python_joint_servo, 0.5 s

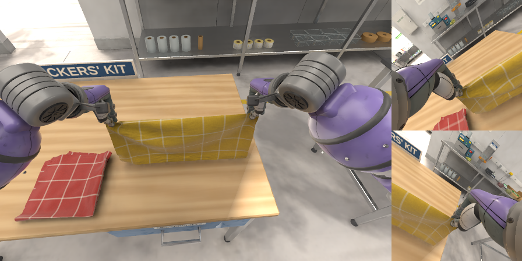R joints 46 44 -30 129 28 -92 47, 460 -191 1014, 7 0 -100, 100 -2 7, 0, tips 16 36 124, 21 49 125, 8 49 125, -13 47 122. L joints 49 48 -35 128 32 -88 48, 467 189 1014, 7 -1 -100, -100 2 -7, 0, tips 15 -36 125, 21 -49 125, 5 -49 126, -13 -47 121. Torso joints 496. Base. Head -5 52. Camera 124 -7 1382, 61 -5 -79, -9 -100 0
right.servo_j([0.797, 0.775, -0.522, 2.254, 0.495, -1.614, 0.817])
right.gripper.move(0.000)
right.move_thumb(0.016, 0.036, 0.124)
right.move_index(0.021, 0.049, 0.125)
right.move_middle(0.008, 0.049, 0.125)
right.move_ring(-0.013, 0.047, 0.122)
left.servo_j([0.863, 0.839, -0.603, 2.226, 0.559, -1.531, 0.840])
left.gripper.move(0.000)
left.move_thumb(0.015, -0.036, 0.125)
left.move_index(0.021, -0.049, 0.125)
left.move_middle(0.005, -0.049, 0.126)
left.move_ring(-0.013, -0.047, 0.121)
torso.move(0.496)
base.move(0.000, 0.000, 0.000)
head.move(-0.086, 0.908)

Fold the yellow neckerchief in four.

right.servo_j([0.909, 0.746, -0.497, 2.229, 0.530, -1.658, 0.783])
right.move_thumb(0.021, 0.076, 0.103)
right.move_index(0.018, 0.024, 0.112)
right.move_middle(0.005, 0.039, 0.119)
right.move_ring(-0.013, 0.048, 0.122)
left.servo_j([0.967, 0.808, -0.576, 2.208, 0.588, -1.586, 0.814])
left.move_thumb(0.021, -0.077, 0.101)
left.move_index(0.018, -0.025, 0.112)
left.move_middle(0.005, -0.036, 0.118)
left.move_ring(-0.013, -0.046, 0.121)
head.move(-0.089, 0.906)
